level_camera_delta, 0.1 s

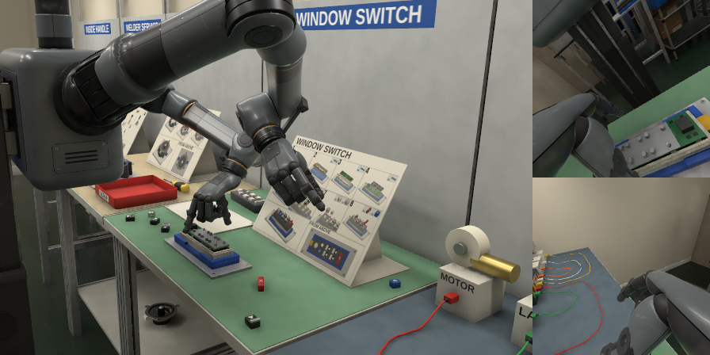R 95 276 877, 62 77 -12, -19 -1 -98, 45, tips 17 4 124, 27 88 125, 6 44 75, -13 40 66. L -134 433 1159, -4 100 -2, 72 4 69, 70, tips 17 12 122, 29 -106 124, 6 -44 75, -13 -40 67. Base. Camera 521, 0 26 97, 100 -2 0

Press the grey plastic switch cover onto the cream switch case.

R500500500500500500501t500500500i500500500m500500500r500500500 L500471502500508500482t500485501i499510501m500500500r500500500 B500500500
